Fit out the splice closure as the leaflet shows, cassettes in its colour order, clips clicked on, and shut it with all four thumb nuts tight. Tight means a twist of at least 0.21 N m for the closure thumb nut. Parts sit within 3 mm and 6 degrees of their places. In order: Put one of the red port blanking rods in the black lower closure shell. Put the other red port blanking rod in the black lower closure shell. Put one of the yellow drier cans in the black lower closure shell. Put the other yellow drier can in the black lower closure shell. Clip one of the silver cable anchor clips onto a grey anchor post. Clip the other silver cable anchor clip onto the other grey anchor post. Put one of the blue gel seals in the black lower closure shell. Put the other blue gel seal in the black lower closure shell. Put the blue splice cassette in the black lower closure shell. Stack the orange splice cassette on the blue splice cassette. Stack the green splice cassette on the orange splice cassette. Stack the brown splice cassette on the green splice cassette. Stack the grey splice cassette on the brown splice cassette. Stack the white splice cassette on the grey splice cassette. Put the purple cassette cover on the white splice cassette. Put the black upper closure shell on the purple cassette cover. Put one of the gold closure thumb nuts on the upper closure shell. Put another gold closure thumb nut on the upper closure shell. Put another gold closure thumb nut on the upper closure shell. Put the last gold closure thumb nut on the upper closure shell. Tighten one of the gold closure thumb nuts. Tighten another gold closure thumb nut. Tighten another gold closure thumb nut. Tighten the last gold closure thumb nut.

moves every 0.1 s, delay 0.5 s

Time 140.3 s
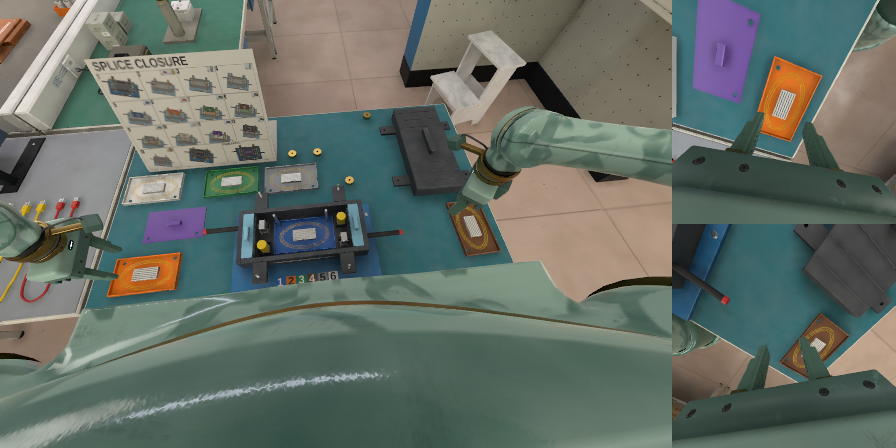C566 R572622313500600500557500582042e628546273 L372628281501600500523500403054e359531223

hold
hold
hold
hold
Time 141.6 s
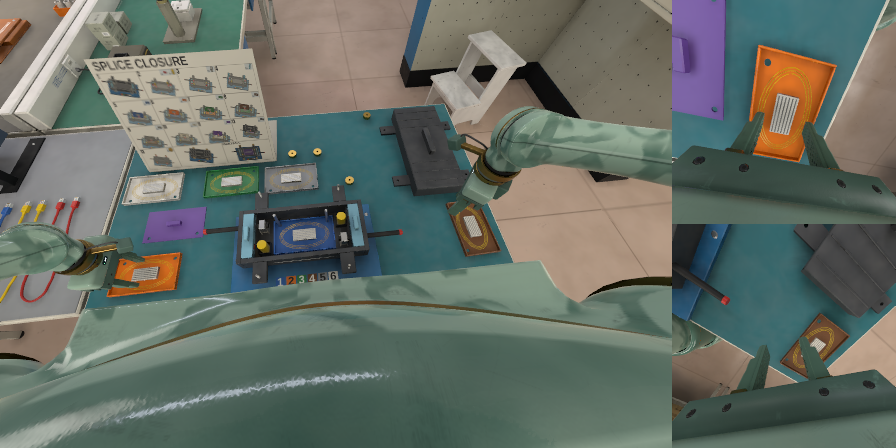C566 R572622313500600500557500582042e628546273 L370649279500600500510500401054e360543228

hold
L500499499500500500460
L500499499500500500460
L500500500500500500460
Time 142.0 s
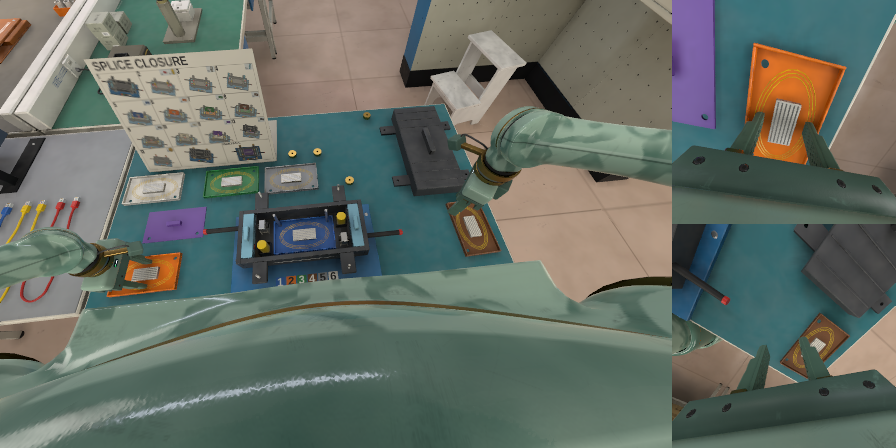C566 R572622313500600500557500582042e628546273 L370654280500600500510500401054e360547229

L500500500500500500490
L500500500500500500490
L500500500500500500490
hold
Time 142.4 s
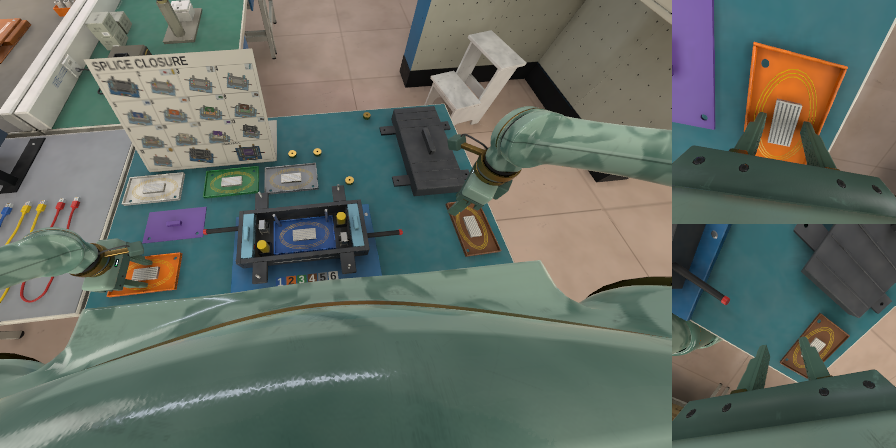C566 R572622313500600500557500582042e628546273 L370654280500600500510500401034e360548230

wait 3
L500490499
L500480499
L500470500
L501464501
L502457501
L506454501499499500500
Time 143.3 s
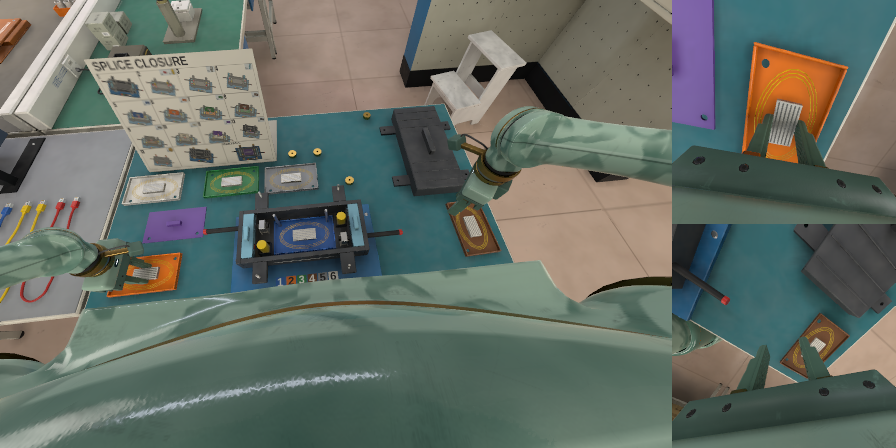C566 R572622313500600500557500582042e628546273 L370654280500600500510500401031e360548230

L520458504499498500500
L535468508500498499500
L546483511500497499500
L551494512499496499500
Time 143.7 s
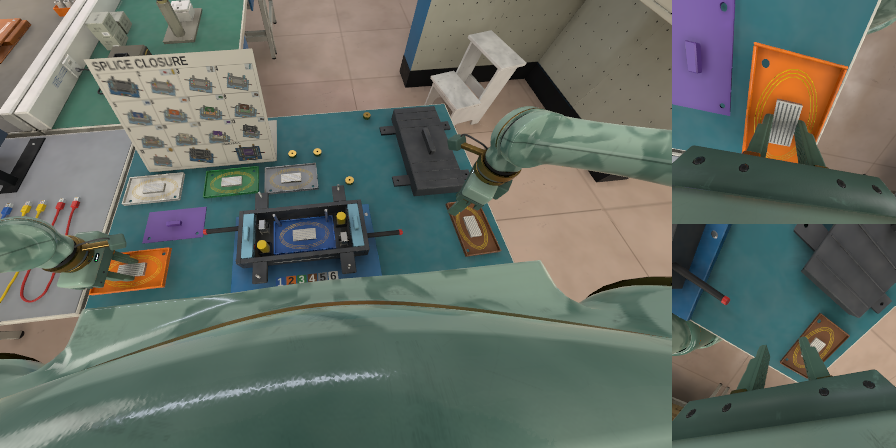C566 R572622313500600500557500582042e628546273 L370640280499600500510500401031e359539227

L552499513499496500500
L553500513500496500500
L553500513501496500500e507539530
L553500512500496500500
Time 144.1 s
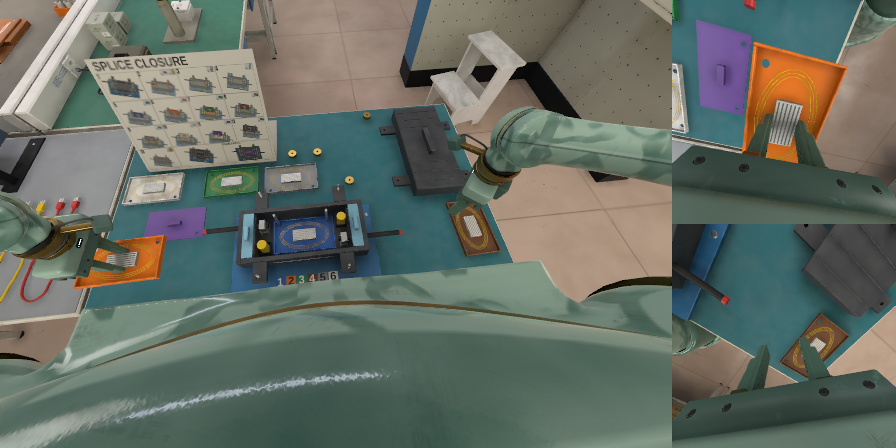C566 R572622313500600500557500582042e628546273 L380625282499600500513500401031e359531224

L553499513500496499500
L553499512500496499500
L552500512500496500500
L552500512500495500500
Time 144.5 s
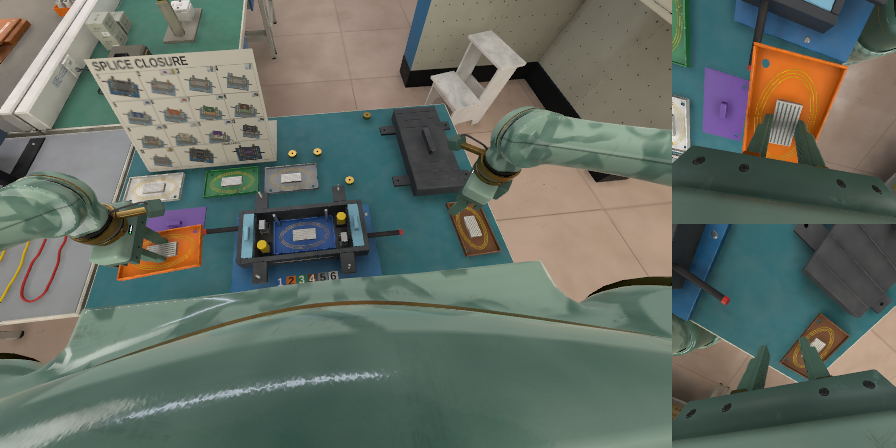C566 R572622313500600500557500582042e628546273 L403624287499600500519500402031e360545232

L553499512500495500500
L552499512500496500500
L549499511500497499500
L545500510500497499500
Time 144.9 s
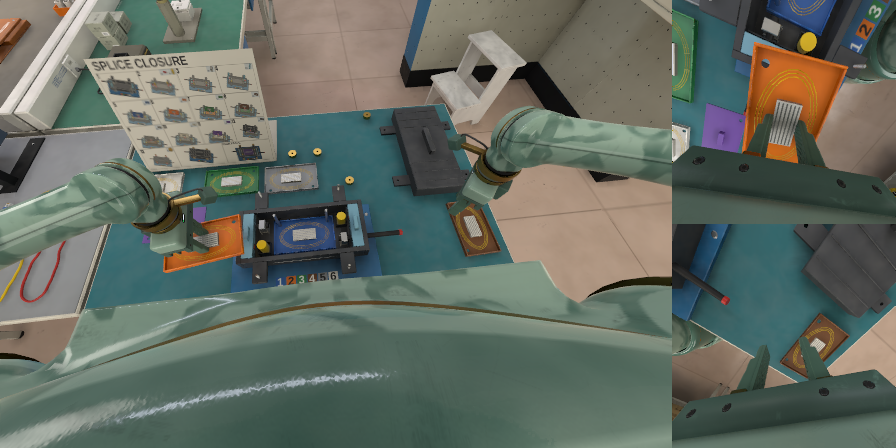C566 R572622313500600500557499582042e628546273 L425624292500600500525500403031e366561247

L540500509
L535499508500498500500
L529499507
L524499505e522505513
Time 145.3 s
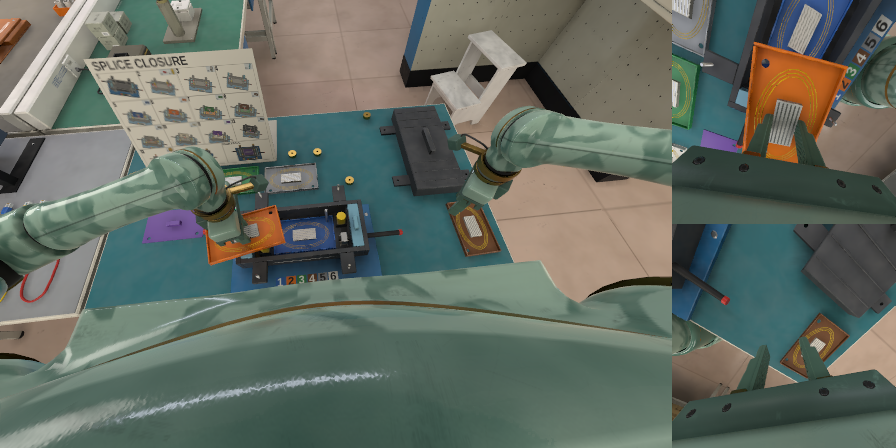C566 R572622313500600500557500582042e628546273 L447624298499600500531500405031e380572266

L514499502500499499500
L505499501
hold
hold
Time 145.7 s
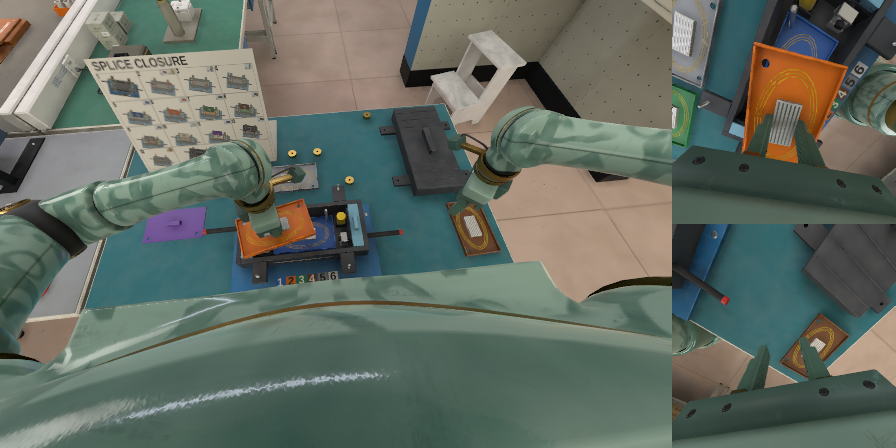C566 R572622313500600500557500582042e628546273 L464624302499600500534500406031e394576279

B500501499
B499504489
B498511473
B497518456
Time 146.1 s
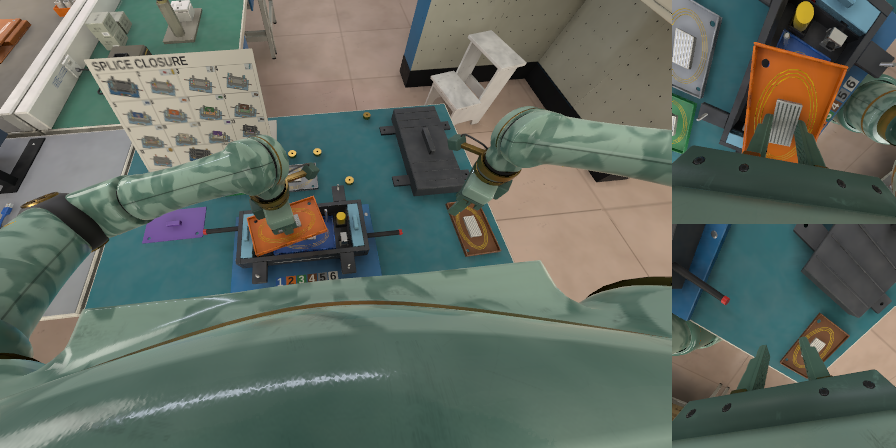C566 R572622313500600500557500582042e628546273 L469624303500600499535500406031e400577283

B496523444
B495525441
B495523444
B496519453
B498513469
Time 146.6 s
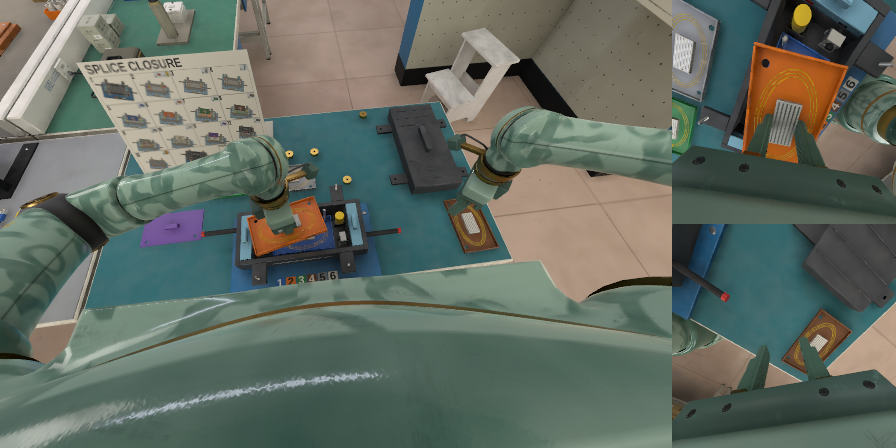C566 R572622313500600500557500582042e628546272 L469624303500600499535499406031e399577283

hold
hold
hold
hold
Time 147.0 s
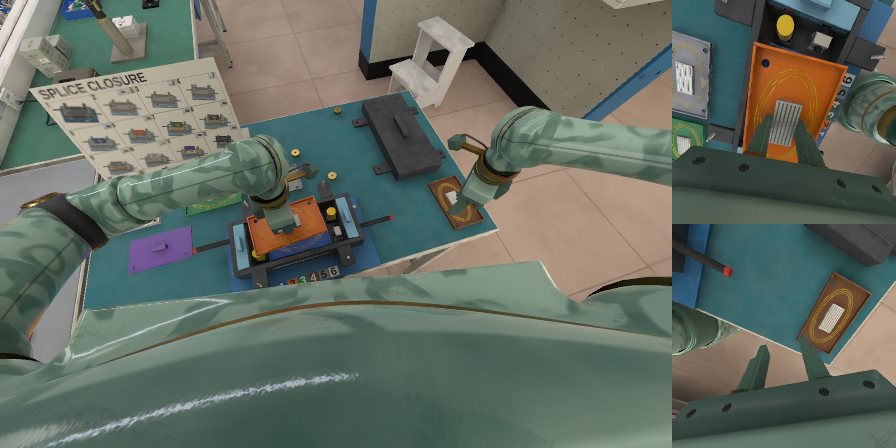C566 R572622313500600500557499582042e628546273 L469624303500600499535500406031e400577283

hold
hold
hold
hold
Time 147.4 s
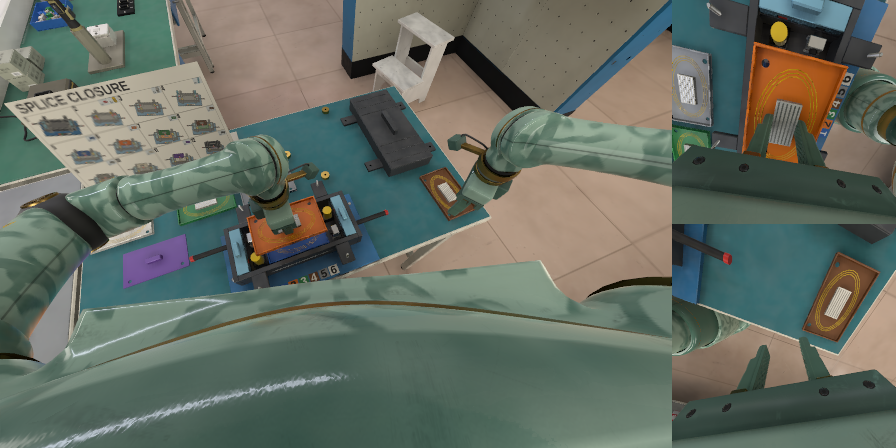C566 R572622313500600500557500582042e628546272 L469624303500600499535499406031e400577283

hold
L500505500
L500511500
L500513499501500500500
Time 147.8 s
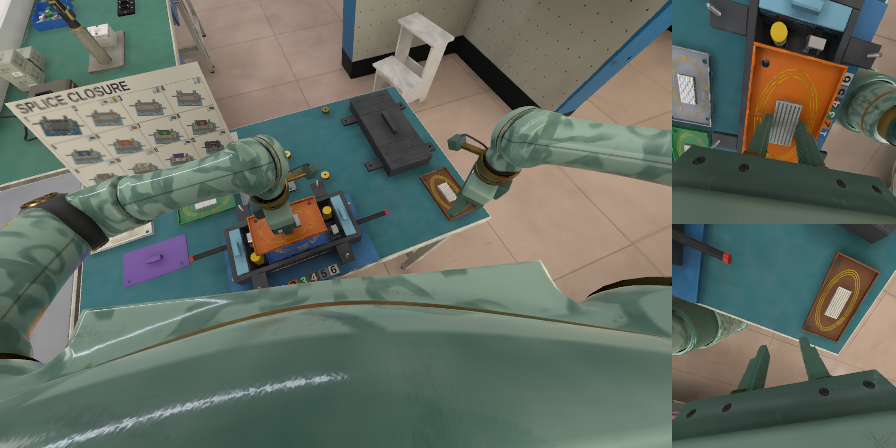C566 R572622313500600500557500582042e628546273 L469624303500600499535500406031e400577283

L500510499
L500506499
hold
hold
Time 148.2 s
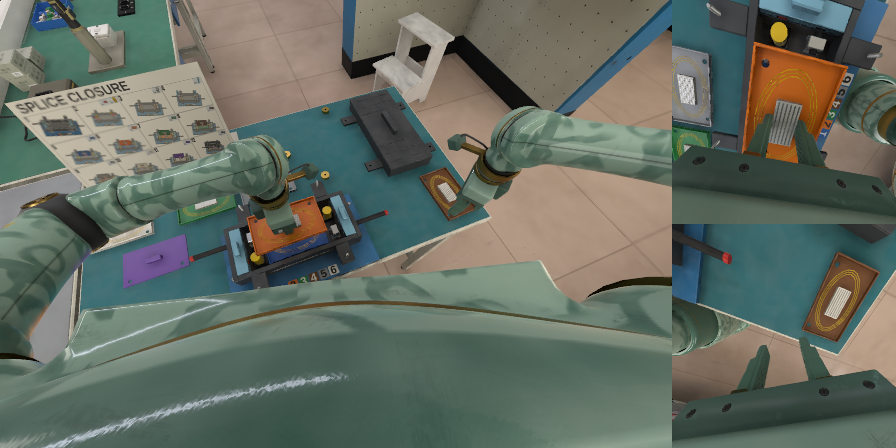C566 R572622313500600500557500582042e628546273 L469625303500600499535500406031e400577283

L500499500
hold
hold
L501500502
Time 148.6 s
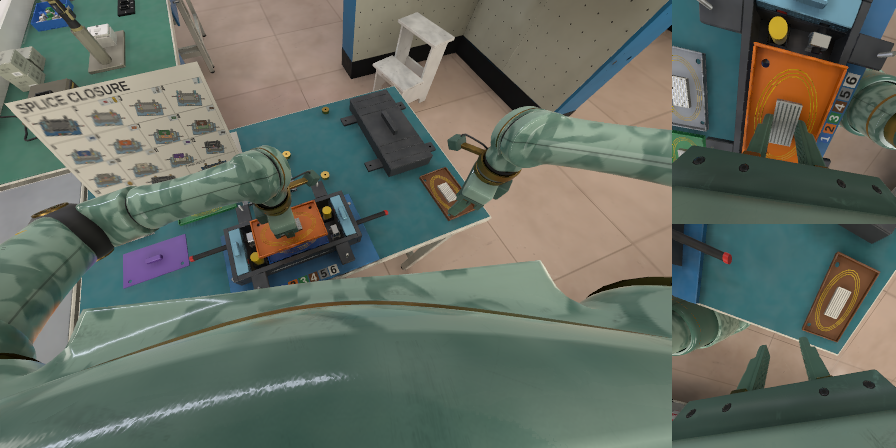C566 R572622313500600500557500582042e628546273 L469630303500600500535500406031e400580280

L501500504
L501501503
L501502501
L500503500
L500504500
L500505500
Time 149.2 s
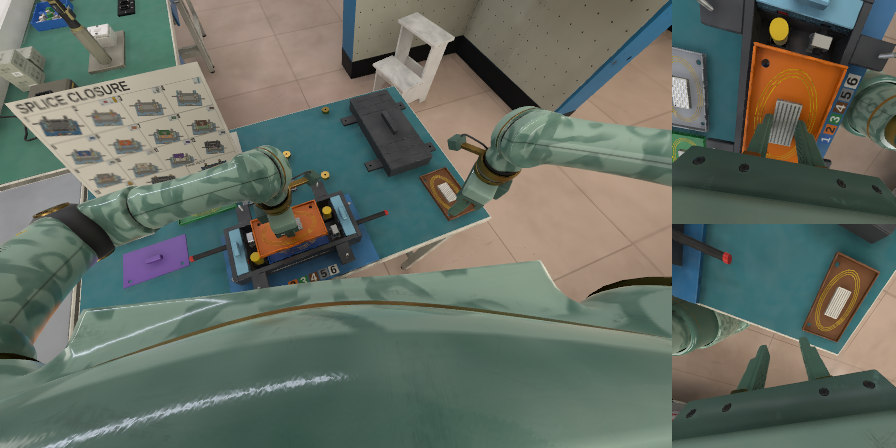C566 R572622313500600500557500582042e628546273 L469630303500600500535500406031e401580280

L500506499
L500507499
L500509500
L500512500
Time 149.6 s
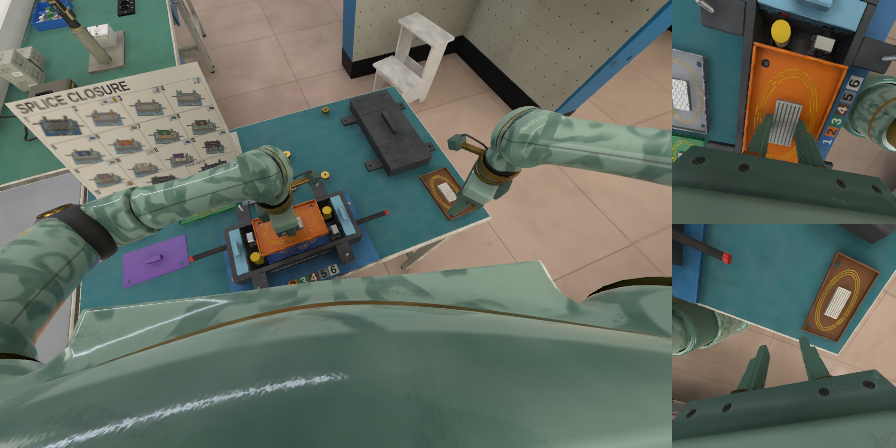C566 R572622313500600500557500582042e628546273 L469631304500600500535500406031e401581280

L500516499
L500518500
L500518500
L499516500e504510491
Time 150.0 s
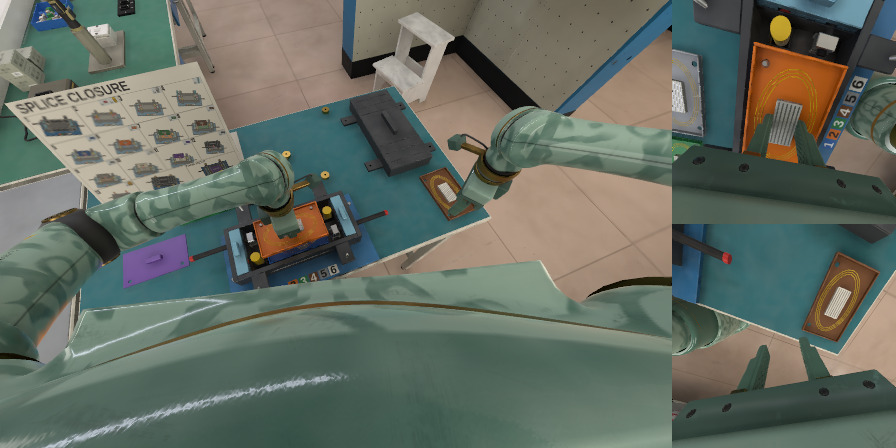C566 R572622313500600500557500582042e628546273 L469634304500600500535500406031e401582279

L499514499
L500509499
L500505500
L500502500
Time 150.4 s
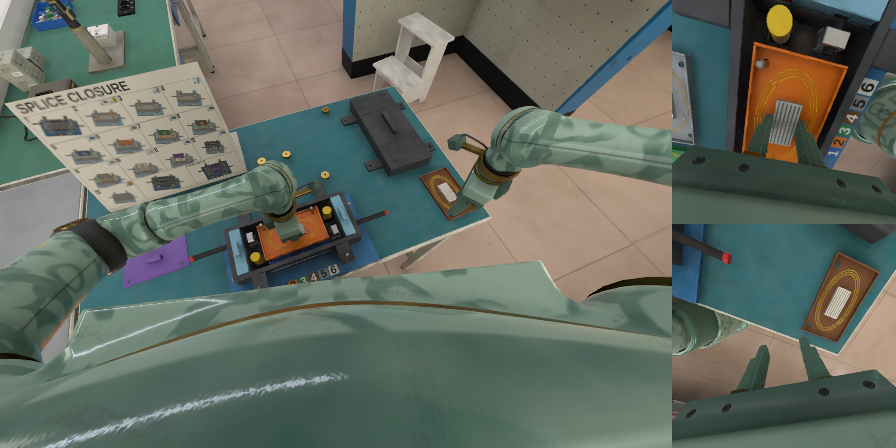C566 R572622313500600500557500582042e628546273 L469641304500600500535500406031e402586277

hold
hold
hold
L500499500500500500511
